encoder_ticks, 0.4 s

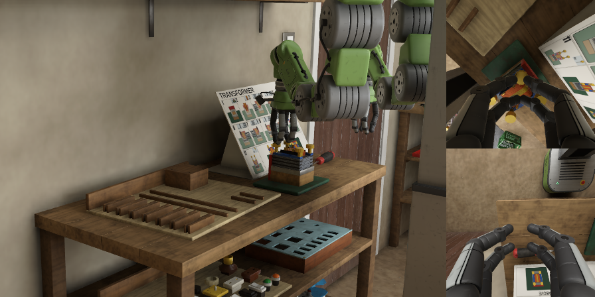R joints 51 -22 83 53 62 -150 -78, 332 -504 135, 0 0 -100, 0 100 0, 22, tips 18 -19 147, 18 19 147, -18 19 147, -18 -19 146. L joints -43 10 55 50 64 -153 -112, 436 -140 142, 0 0 -100, 77 -64 0, 9, tips 19 12 146, 18 -13 146, -18 -6 143, -18 6 143. Torso joints 768. Base. Camera -513 1476 536, 57 -79 -22, -81 -59 2
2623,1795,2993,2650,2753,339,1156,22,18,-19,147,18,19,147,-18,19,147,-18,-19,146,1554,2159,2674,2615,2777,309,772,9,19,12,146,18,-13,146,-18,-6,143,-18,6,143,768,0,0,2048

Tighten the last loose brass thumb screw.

2623,1796,2993,2649,2752,339,1156,23,18,-20,146,18,20,147,-18,19,147,-18,-19,147,1561,2147,2630,2702,2876,202,352,0,18,4,142,18,0,140,-18,0,140,-18,0,141,768,0,0,2048
